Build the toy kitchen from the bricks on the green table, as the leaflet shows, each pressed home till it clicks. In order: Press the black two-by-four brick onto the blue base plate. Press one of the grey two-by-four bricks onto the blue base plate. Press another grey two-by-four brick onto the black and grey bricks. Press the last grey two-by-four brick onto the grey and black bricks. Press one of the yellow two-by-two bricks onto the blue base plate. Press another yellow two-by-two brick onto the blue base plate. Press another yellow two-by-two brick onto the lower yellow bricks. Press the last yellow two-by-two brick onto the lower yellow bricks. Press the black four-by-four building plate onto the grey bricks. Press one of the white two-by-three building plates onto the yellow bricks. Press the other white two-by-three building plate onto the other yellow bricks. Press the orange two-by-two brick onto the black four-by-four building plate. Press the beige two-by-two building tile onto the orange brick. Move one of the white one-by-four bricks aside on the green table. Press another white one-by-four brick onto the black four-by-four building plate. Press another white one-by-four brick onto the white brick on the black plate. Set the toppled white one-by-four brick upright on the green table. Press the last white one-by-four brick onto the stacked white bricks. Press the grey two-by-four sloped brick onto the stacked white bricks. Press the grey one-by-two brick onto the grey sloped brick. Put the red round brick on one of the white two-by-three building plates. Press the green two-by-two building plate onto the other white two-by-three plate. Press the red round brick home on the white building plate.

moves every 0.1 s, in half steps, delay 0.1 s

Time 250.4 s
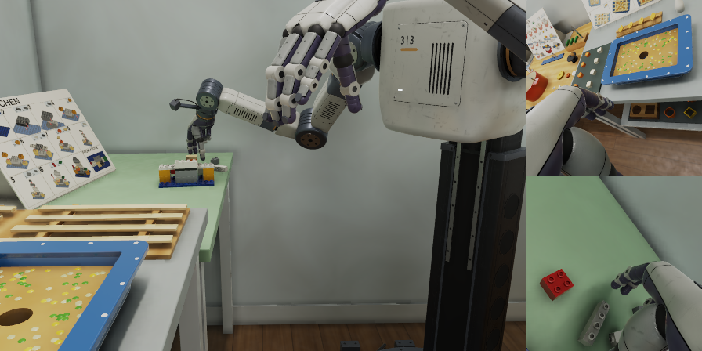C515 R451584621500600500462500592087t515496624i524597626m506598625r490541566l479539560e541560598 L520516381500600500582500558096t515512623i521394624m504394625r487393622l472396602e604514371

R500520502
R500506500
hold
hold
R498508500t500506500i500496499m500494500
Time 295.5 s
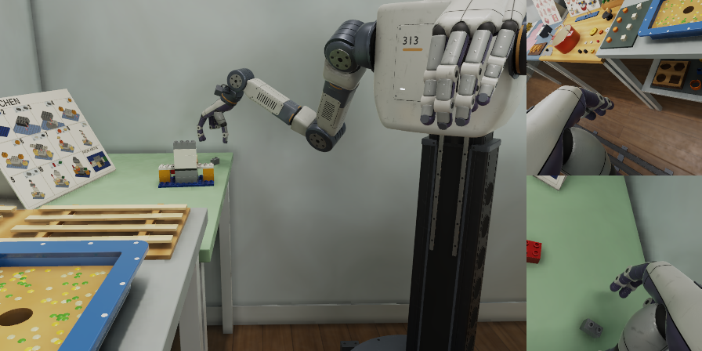C515 R462578643500600500413500550076t515501624i524592625m506592625r490540566l479539560e552563602 L556516377500600500563500577096t515512623i521394624m504394625r487393622l472396602e640515390

R501564508
R500536500
hold
hold
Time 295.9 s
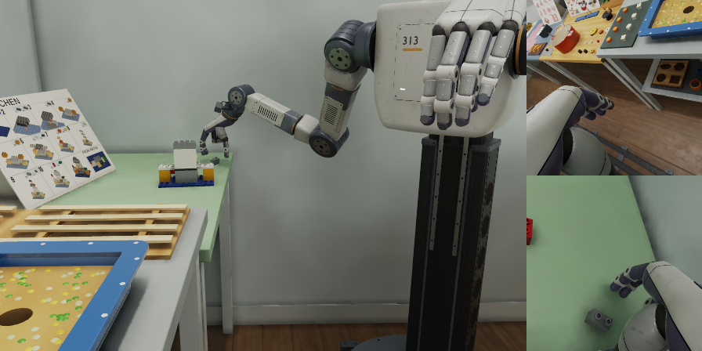C515 R463587644500600500414500552076t515501624i524592625m506592625r490540566l479539560e554566599 L556516377500600500563500577096t515512623i521394624m504394625r487393622l472396602e640515390

hold
hold
R496508498500498500500t500506500i500494500m500495500
R496514498
R496520500i500494500m500495500
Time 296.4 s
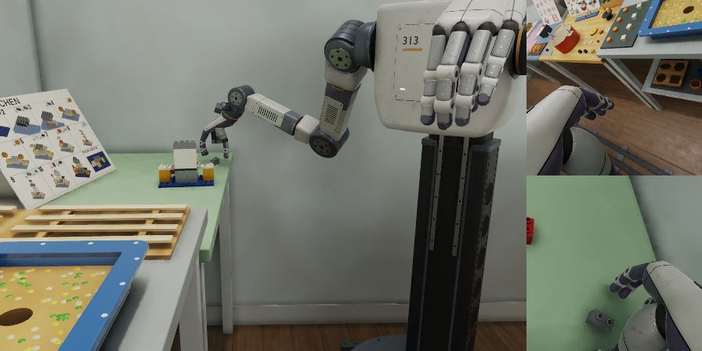C515 R462588644500600500414500551068t515505624i524588625m506588625r490540566l479539560e554566599 L556516377500600500563500577096t515512623i521394624m504394625r487393622l472396602e640515390

R498520500t500505500i500494500m500495500
R500518500t500505500i500494500m500495500
R500512500t500505500i500495500m500495500
Rt500505500i500495500m500495500
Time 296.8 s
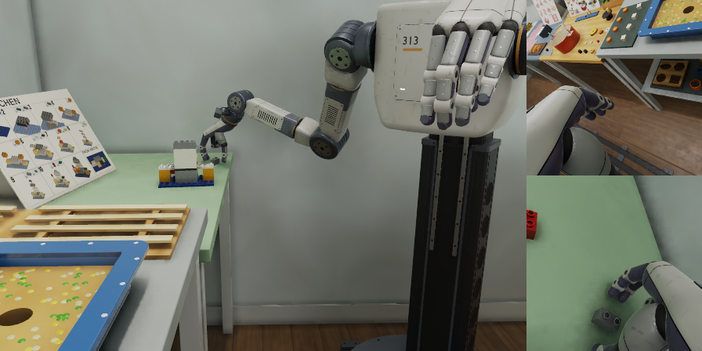C515 R462591644500600500414500551056t515511624i524581625m506583625r490540566l479539560e554567598 L556516377500600500563500577096t515512623i521394624m504394625r487393622l472396602e640515390

R500502500t500504500i500495500m500495500
Rt500504500i500495500m500495500
Rt500504500i500495500m500495500
Rt500504500i500495500m500495500
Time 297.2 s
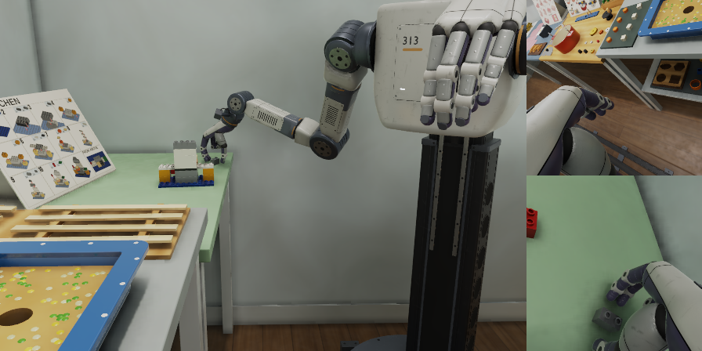C515 R462591644500600500414500551045t515515624i524575625m506576625r490540566l479539560e554567598 L556516377500600500563500577096t515512623i521394624m504394625r487393622l472396602e640515390

Rt500504500i500495500m500495500
Rt500504500i500496500m500496500
Rt500504500i500496500m500496500
Rt500504500i500496500m500496500
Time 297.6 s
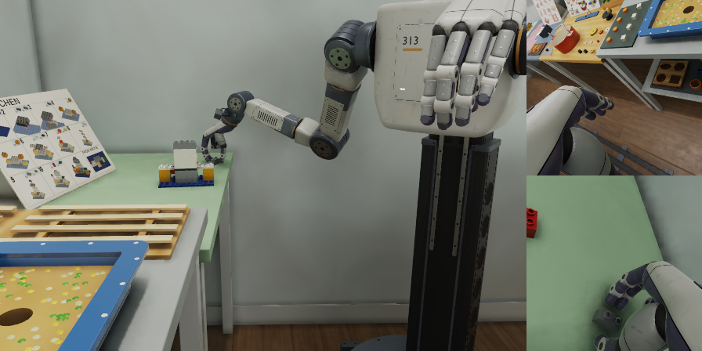C515 R462591644500600500414500551035t516520624i524569625m506571625r490540566l479539560e554567598 L556516377500600500563500577096t515512623i521394624m504394625r487393622l472396602e640515390

Rt499504500i500496500m500496500
Rt499504500i500496500m500496500
Rt500504500i500496500m500496500
Rt500505500i500495500m500496500
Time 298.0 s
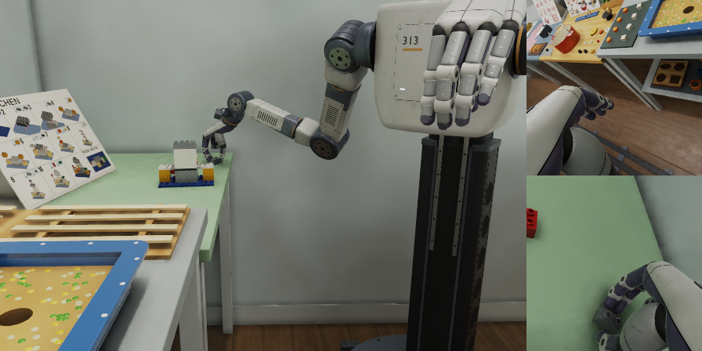C515 R462591644500600500414500551025t515525624i524564625m506566625r490540566l479539560e554567598 L556516377500600500563500577096t515512623i521394624m504394625r487393622l472396602e640515390

Rt500505500i500495500m500496500
Rt500505500i500495500m500496500
Rt500505500i500495500m500495500
Rt500505500i500495500m500495500
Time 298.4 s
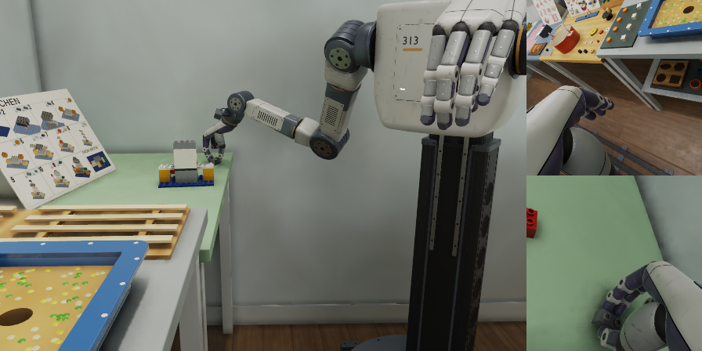C515 R462591644500600500414500551014t515530625i524558626m506561625r490540566l479539560e554567598 L556516377500600500563500577096t515512623i521394624m504394625r487393622l472396602e640515390

Rt500500499i500499500m500495500
Rt500505499i499497499m500499499
Rt501513497i499495498m500497498r500500498l500501498
Rt502520494i498492497m500494497r500500497l500500497
